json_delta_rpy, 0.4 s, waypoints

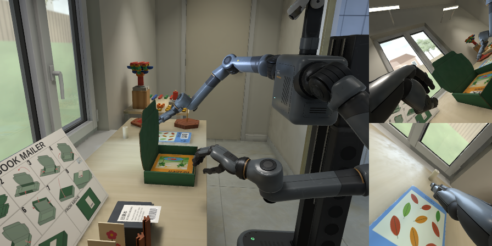R 662 -452 747, 3 1 -100, 100 -5 3, 28, tips 58 103 74, 33 142 96, 6 152 102, -21 141 101. L 440 267 868, 65 -40 -64, -54 34 -77, 20, tips 17 -29 123, 25 -65 125, 6 -65 124, -14 -65 121. Base. Camera 467 1025 1242, 5 -96 -29, -100 -6 1

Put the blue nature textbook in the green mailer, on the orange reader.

{"right": {"position": {"x": 0.0, "y": 1.7, "z": -54.4}, "rotation": {"roll": 0.0, "pitch": 0.0, "yaw": 0.2}, "thumb": {"thumb_x": -0.3, "thumb_y": 0.8, "thumb_z": 0.0}, "index": {"index_x": 0.3, "index_y": -0.3, "index_z": 0.5}, "middle": {"middle_x": 0.0, "middle_y": 0.1, "middle_z": -0.2}, "ring": {"ring_x": 0.0, "ring_y": 2.9, "ring_z": -3.9}}, "left": {"position": {"x": 0.2, "y": 0.3, "z": -0.2}, "thumb": {"thumb_x": -0.1, "thumb_y": -0.1, "thumb_z": 0.0}, "index": {"index_x": 0.2, "index_y": -0.1, "index_z": 0.6}, "middle": {"middle_x": 0.0, "middle_y": -0.1, "middle_z": 0.0}, "ring": {"ring_x": -0.1, "ring_y": 0.1, "ring_z": 0.0}}}
